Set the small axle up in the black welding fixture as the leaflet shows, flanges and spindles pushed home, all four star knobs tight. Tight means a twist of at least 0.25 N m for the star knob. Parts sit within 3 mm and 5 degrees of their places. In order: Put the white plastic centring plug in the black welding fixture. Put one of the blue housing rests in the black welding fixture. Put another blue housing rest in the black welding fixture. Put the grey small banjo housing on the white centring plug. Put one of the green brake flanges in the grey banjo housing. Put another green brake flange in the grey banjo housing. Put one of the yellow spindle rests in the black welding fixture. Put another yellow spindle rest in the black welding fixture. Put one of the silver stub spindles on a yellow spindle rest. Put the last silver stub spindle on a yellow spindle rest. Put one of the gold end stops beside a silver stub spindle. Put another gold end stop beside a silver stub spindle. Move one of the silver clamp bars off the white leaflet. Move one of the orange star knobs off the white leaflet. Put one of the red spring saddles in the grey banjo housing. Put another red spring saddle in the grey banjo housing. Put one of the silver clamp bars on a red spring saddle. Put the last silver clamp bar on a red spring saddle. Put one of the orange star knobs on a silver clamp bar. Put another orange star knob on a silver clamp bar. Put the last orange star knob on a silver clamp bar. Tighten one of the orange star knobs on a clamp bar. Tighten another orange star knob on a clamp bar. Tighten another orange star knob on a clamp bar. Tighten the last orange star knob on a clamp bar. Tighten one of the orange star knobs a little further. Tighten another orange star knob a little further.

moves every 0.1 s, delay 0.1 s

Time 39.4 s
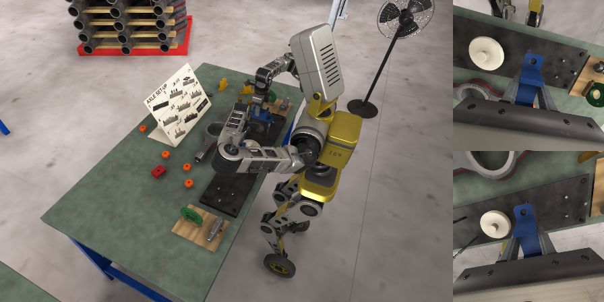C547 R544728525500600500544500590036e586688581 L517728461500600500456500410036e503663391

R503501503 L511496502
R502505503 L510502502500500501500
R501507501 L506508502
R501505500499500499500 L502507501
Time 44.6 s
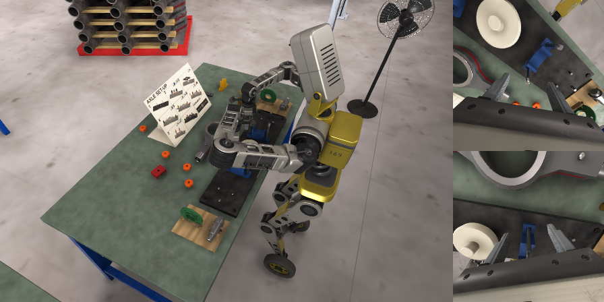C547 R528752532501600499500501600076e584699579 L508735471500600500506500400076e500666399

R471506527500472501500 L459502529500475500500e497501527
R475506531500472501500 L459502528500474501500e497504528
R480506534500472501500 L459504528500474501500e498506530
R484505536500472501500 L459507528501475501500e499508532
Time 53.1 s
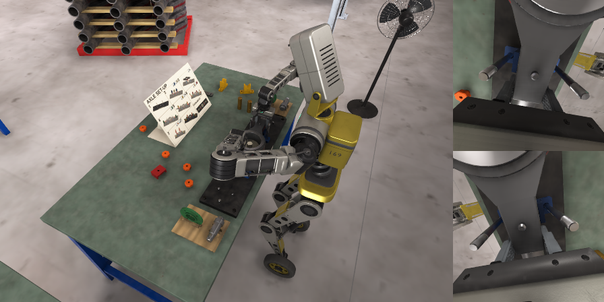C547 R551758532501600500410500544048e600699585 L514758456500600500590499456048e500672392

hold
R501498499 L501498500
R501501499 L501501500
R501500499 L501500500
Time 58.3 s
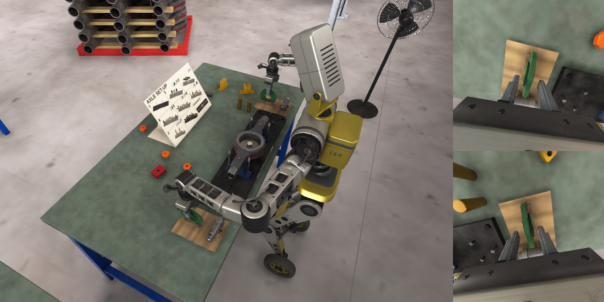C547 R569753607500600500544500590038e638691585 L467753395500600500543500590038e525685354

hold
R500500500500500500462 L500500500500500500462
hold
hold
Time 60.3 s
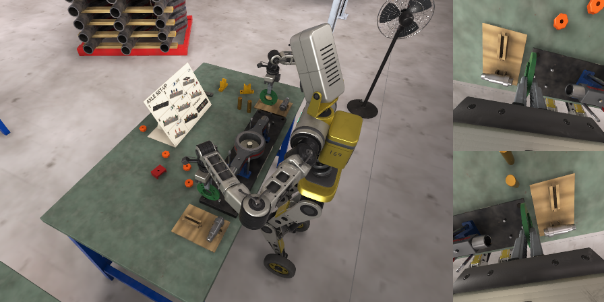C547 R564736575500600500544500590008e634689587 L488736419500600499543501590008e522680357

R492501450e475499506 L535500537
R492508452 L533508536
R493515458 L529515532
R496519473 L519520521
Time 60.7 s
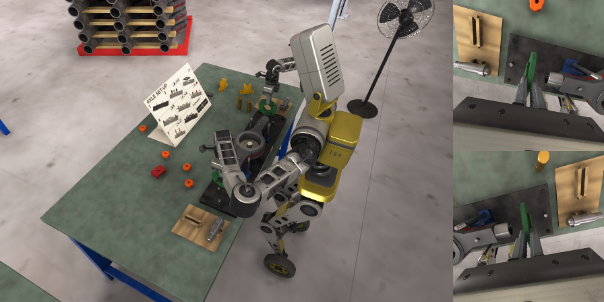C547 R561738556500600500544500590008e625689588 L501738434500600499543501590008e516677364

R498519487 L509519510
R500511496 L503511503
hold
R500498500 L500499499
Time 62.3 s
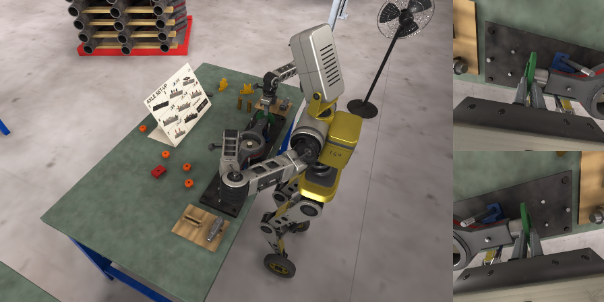C547 R558746545501600499544500590008e615693588 L508746443501600500544499590008e509675373

R498498495 L503498505
R496498489 L506498510
R494498487 L507498513
R494498486 L507498513
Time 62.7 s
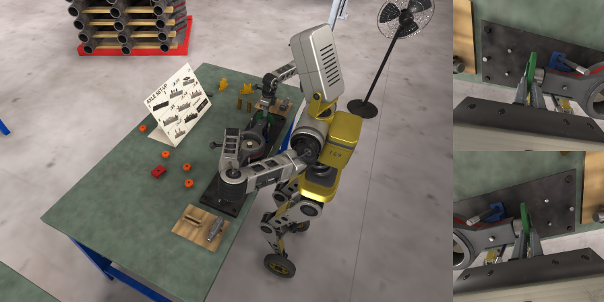C547 R556746542501600499544500590008e613693588 L510746446501600500544500590008e507675375

R495498488 L507498512
R496498490 L506498510
R498498494
L502498502
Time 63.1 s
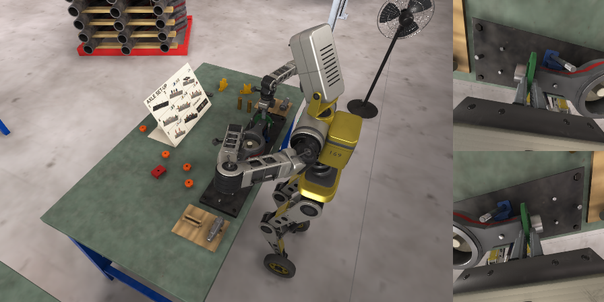C547 R554746537501600500544499590008e606694587 L512746450500600499544501590008e504673381

hold
R500499497499500501500
hold
hold
R500500497499500500516 L502500502501499500516
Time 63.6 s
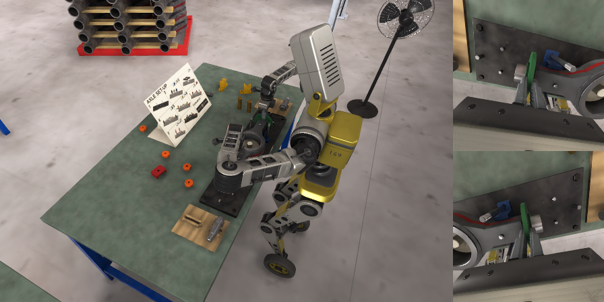C547 R554746537501600501544499590008e606694587 L512746450500600499544501590008e504673381

hold
hold
hold
hold
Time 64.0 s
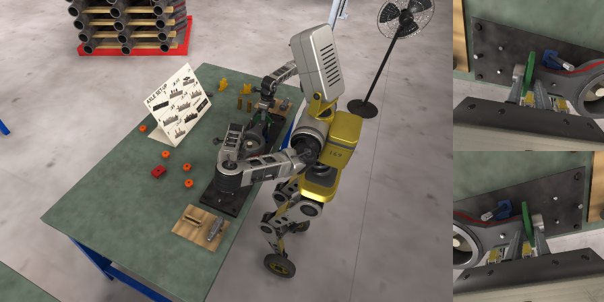C547 R554746537501600500544499590024e605694587 L512746451500600500543500590024e504673382

hold
R500489500 L500499500
R499478503500501500500e502487502 L500498500
R498472514501505500500 L500497500
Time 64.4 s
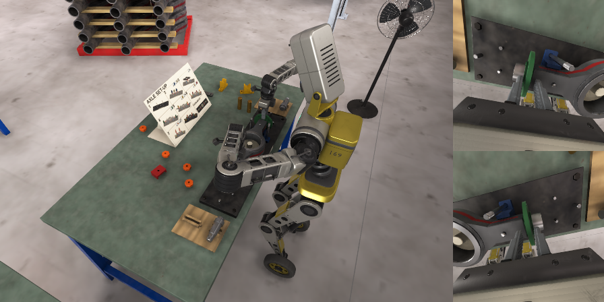C547 R554741537501600500545499590024e605691587 L512746451500600500543500590024e504673382

R496473528503510501540 L500497500
R494486541504513501540 L500496500
R492501549504515501539 L500495500
R492510552504515501500 L500494500
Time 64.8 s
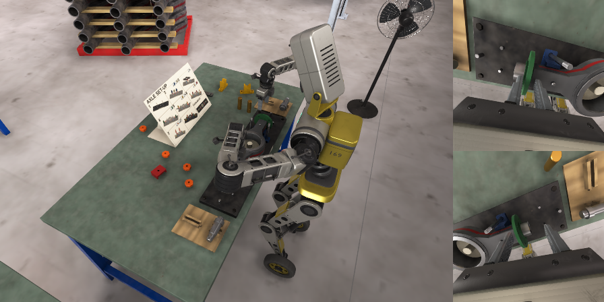C547 R552734551500600504558497581074e611688588 L512744451500600500543500590024e504673381

R492512552505514501500 L500494500
R492513551505514502500 L500493500
R492513551505514502500 L499492500
R492513552504514502500 L500492500
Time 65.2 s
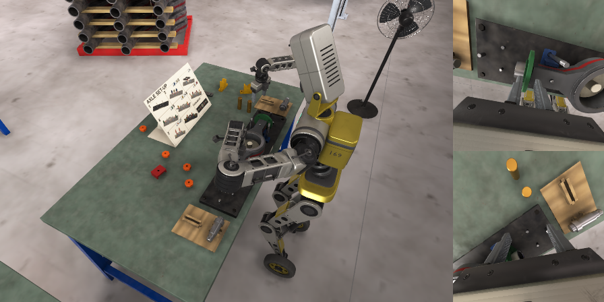C547 R548739574499599511575493566074e617690588 L512741451500600500543500590024e505672381

R491513552504514503500 L500492500
R492513552505514503500 L500492500
R492513551505514503500e495501500 L500492500
R491513551505514503500e491499500 L500492500
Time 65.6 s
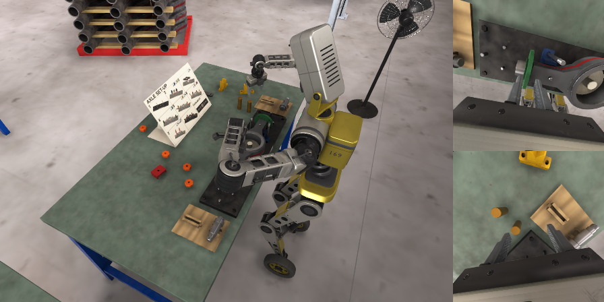C547 R545745597499599516587493548074e618692588 L512738451500600500543500590024e506671380

R490513552505514504500e487501500 L500493500
R491513552505514504500e485505499 L500495500e502494499
R491512551505514504500 L500495500e501494500
R491512550505514504500 L500496500
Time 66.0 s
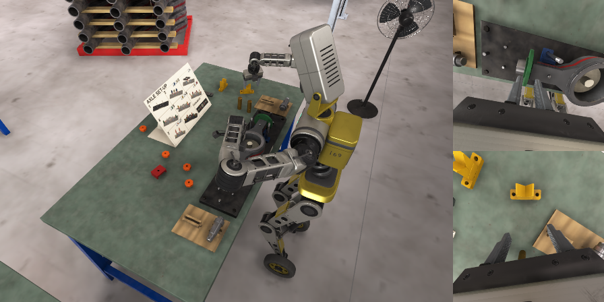C547 R541751619499597523596495527074e612692588 L512735451500600500543500590024e506669380

R491513549505513504500 L500498500
R492510540504510504500 L499497500
R494507528503507503500 L500497500
R496504514502504502500
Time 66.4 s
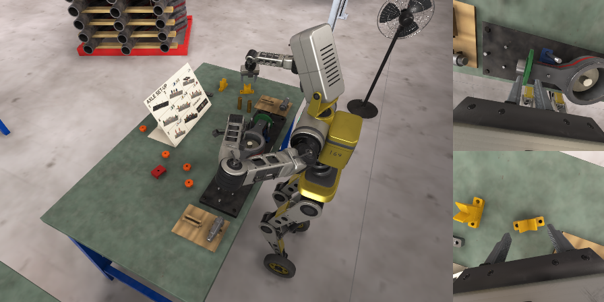C547 R538755639498596528600499510074e602695586 L512733451500600500543500590024e506668380

hold
hold
R500500500
R500501500
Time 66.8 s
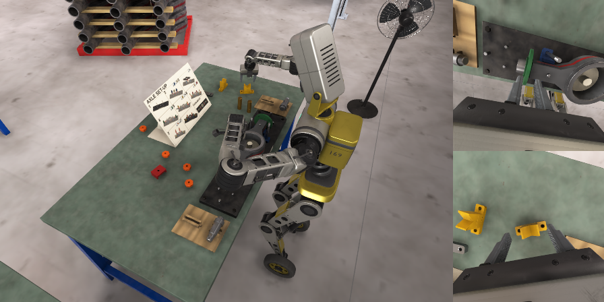C547 R537756641497596529600501507074e599696585 L512733451500600500543500590024e506668380

R500507499
R500514497
R500521497
R500523498500501499500
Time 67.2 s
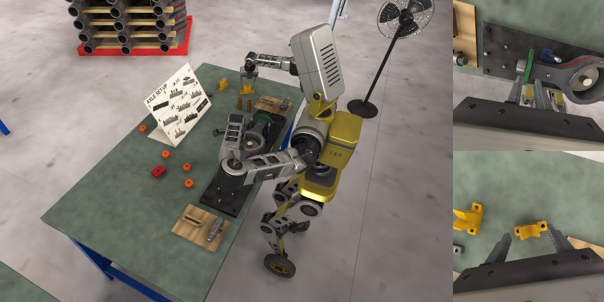C547 R537760640497595530600501507074e599697585 L512733451500600500543500590024e506668380

R500520499
R500514499
R500507500
hold
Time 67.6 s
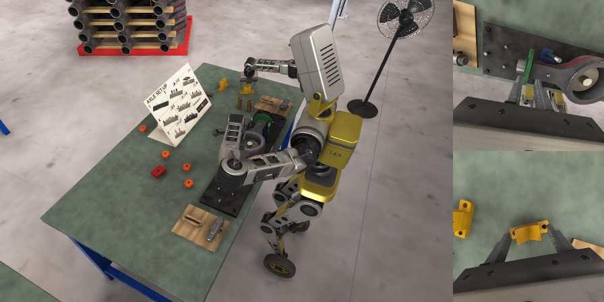C547 R537768640498596530600500506074e597700584 L512733451500600500543500590024e506668380

hold
R500500500500500500460
R500500500500500500460
R500500500500500500460
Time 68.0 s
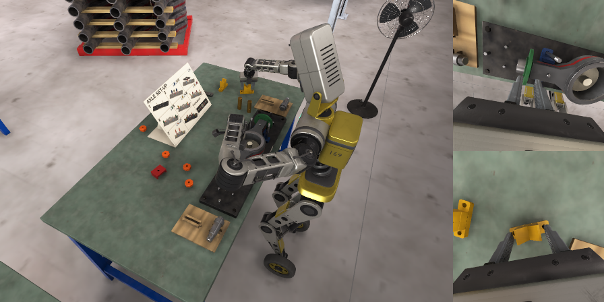C547 R537768640498596530600500506048e597701584 L512733451500600500543500590024e506668380

R500500500500500500490
R500500500500500500490
R500500500500500500490
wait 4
R500491500 L496500497500496501500
R500481498 L492500494499492502500
R501470489 L489500491498487502500
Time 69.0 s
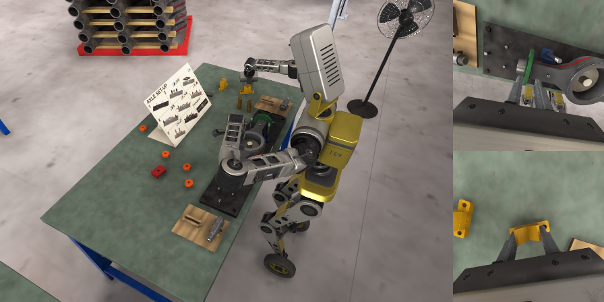C547 R537767640498596529600500507044e597700584 L512733451500600500541500591024e507668379

R502463478 L486500488497482503500
R503463469 L481500483497475505500
R503466464 L476500480497470507500
R503468462 L473501479497468508500e506499491
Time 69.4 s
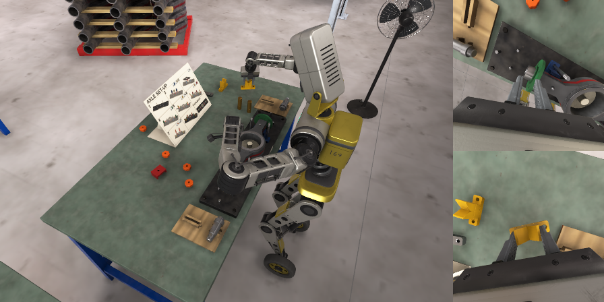C547 R538753631498595530600500507044e606694587 L505733445496600495514505599024e508669376

R503468461 L473501479497468508500
R503469461 L474500478497468509500
R503469460 L474500478498468510500
R503468461 L475500479499469510500
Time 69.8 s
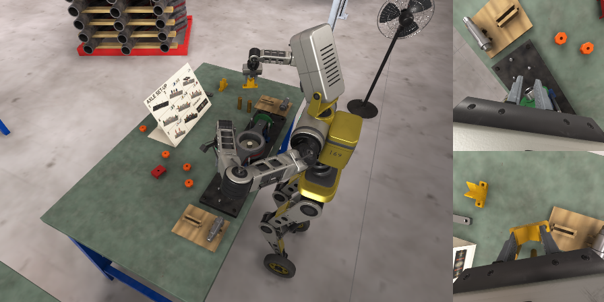C547 R540739614498595530600500507044e612690588 L494733436488598486465509593024e511669372

R503470463 L477500481499472510500
R502476470 L482500485500479508500
R501483479 L488500490500486506500
R501491488 L494500495500493503500
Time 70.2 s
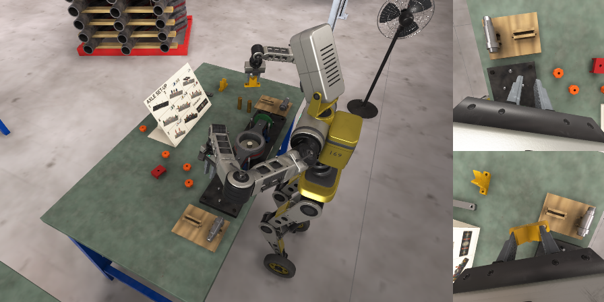C547 R541727599498595530600500507044e613687588 L484733427481596479429502571024e512671369

L498500499500498501500
hold
hold
B497500497
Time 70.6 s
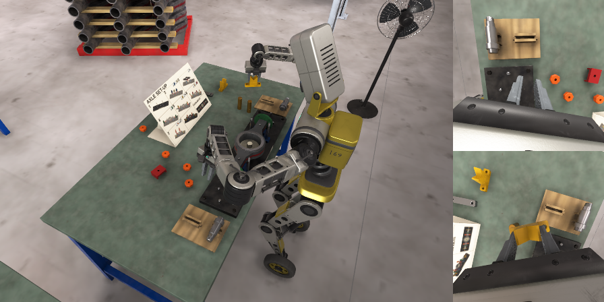C547 R542725596498596530600500506044e613686588 L482733426480595478425500566024e512671369

B489500487
B477501474
R503498500 L502499500 B464501461
R503498500 L502499500 B454502450
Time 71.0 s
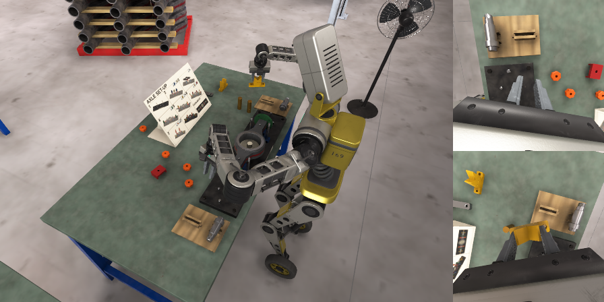C547 R555725596500596529600499501044e630686583 L486734430479595479429500570024e514671372

B446503441
B441503434
R501498499 L500500500 B438504431
B437504430
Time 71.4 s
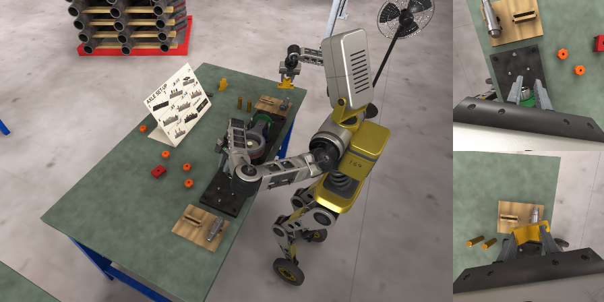C547 R596725592505596529599500485044e664686569 L502734439476595482441500581024e519671377

R500499499 B439504432
B443504437
B450503444
B459502453
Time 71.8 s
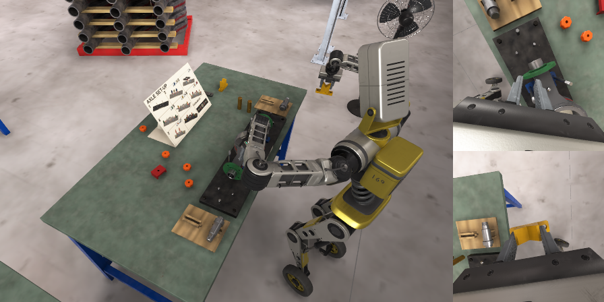C547 R648725577510596528594500465044e709686540 L523733447473595488459500591024e527671383

R498500501 L499500500 B469501465
R497500501 B481501478
L499501499e501497499 B493500491
B504500494
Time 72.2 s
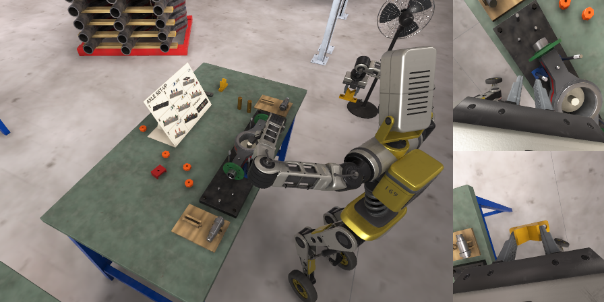C547 R674725564513596526589500454044e730686520 L535733449471595491470500595024e532671385

R498500501 B515499486
B525499473
R501500502 B533499463
L500500502 B541498454
